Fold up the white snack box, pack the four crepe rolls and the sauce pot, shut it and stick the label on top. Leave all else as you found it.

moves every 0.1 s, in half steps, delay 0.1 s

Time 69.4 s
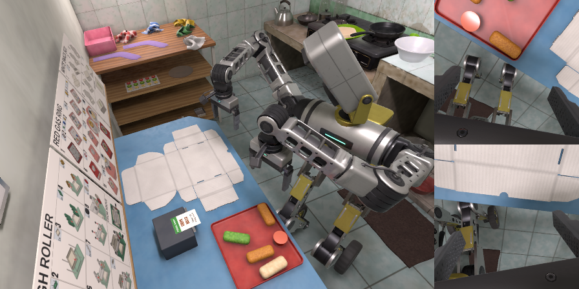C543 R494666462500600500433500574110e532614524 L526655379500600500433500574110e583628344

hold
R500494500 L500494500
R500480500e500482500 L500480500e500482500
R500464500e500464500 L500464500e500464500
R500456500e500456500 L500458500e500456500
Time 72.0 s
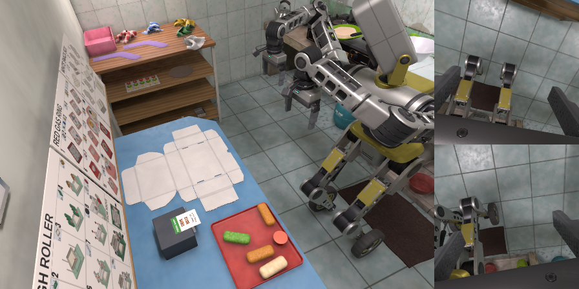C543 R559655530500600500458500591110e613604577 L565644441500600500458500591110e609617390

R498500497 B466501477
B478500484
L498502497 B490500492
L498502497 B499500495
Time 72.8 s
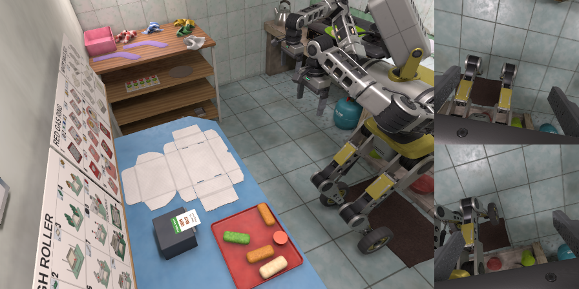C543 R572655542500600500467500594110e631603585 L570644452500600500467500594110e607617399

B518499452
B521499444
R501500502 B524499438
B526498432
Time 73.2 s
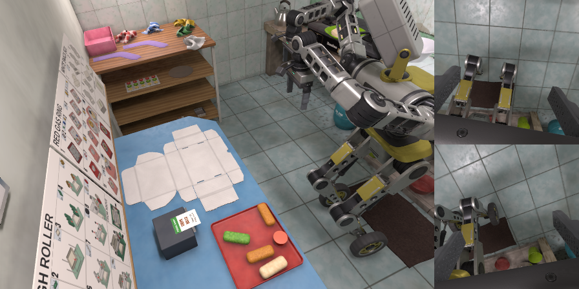C543 R576655554500600500481500598110e641604587 L559644466500600500481500598110e587617408

L499500503 B528498427
B530498424
B531498422
B531497420
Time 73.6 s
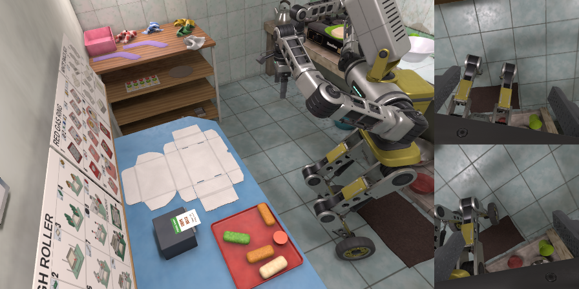C543 R583655570500600500504500600110e655604587 L547644488500600500504500600110e561617426

B531497420
B531498422
B530498424
B528498428
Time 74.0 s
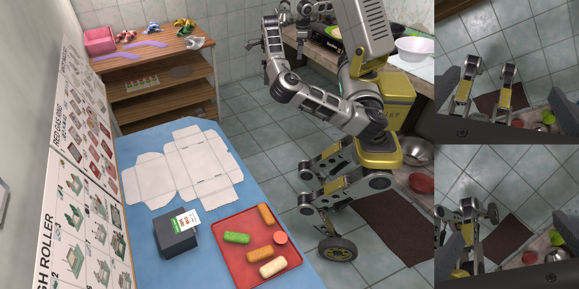C543 R595655584500600500528500596110e669604584 L540644514500600500528500596110e539617450

B526498433
B524499439
B521499445
L499500498 B518499453
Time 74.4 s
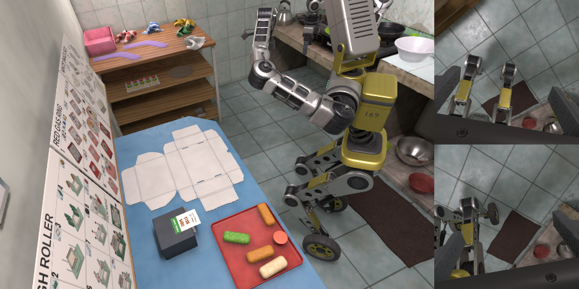C543 R607655594500600500546500589110e679604579 L540644536500600500546500589110e526617472

R500500500 B515499462
B511500471
B507500480
B504500490
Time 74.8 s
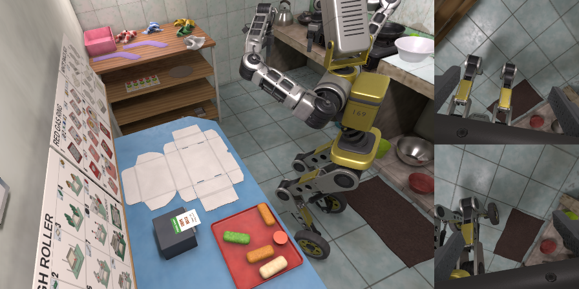C543 R614656598500600500556500583110e684604576 L541644547500600500556500583110e521617484

R499500498 L499500498 B502500500
R497500499 B503500511
B507500520
B511501530
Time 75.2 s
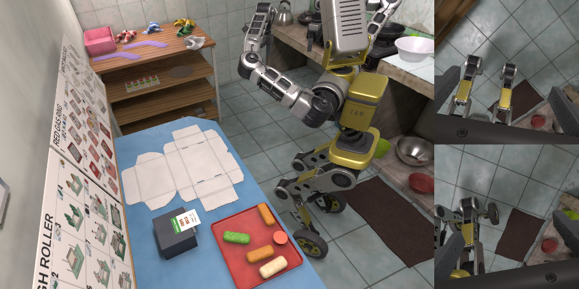C543 R610655599500600500554500584110e680603579 L538644546500600500554500584110e520617482

B514501539
R497500499 L499500498 B517501547
B520501555
B522501562
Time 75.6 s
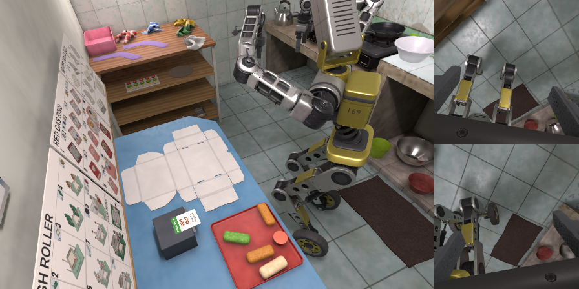C543 R591655600500600500544500590110e659603591 L526644540500600500544500590110e514617472

L497500499 B524501568
L499500498 B526501572
R497500499 B527502576
B528502578
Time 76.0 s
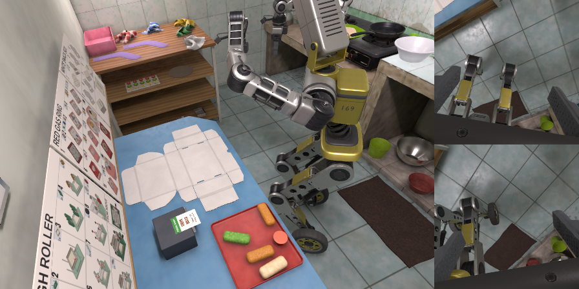C543 R552656597500600500521500598110e624603602 L504644522500600500521500598110e509617455

B528502580
B528502580
B528502578
B527502575
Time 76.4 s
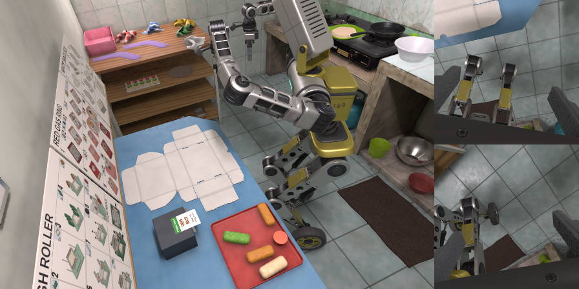C543 R516655583500600500497500600110e584603606 L486644499500600500497500600110e508617435

B525502571
B523502567
B521501561
B519501553
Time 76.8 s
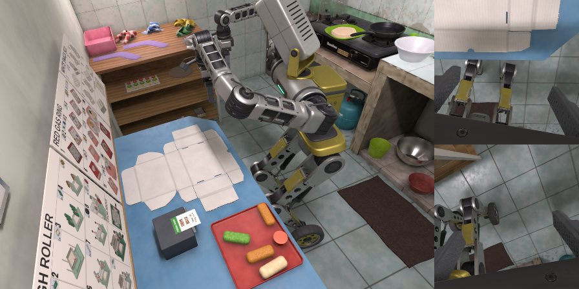C543 R491655567500600500478500598110e550603602 L477644479500600500478500598110e510617419

R501500502 B516501545
B513500537
B510500528
R502500503 B506500518
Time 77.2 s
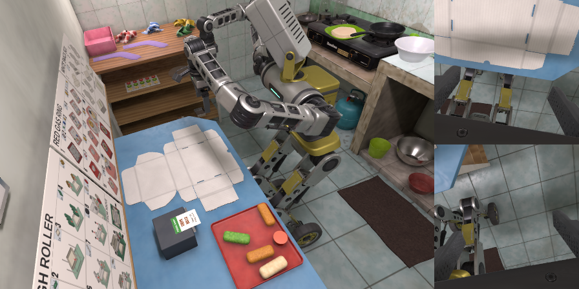C543 R475655553500600500466500594110e531603596 L473644464500600500466500594110e513617410

L499500503 B503500508
hold
R501500502
hold
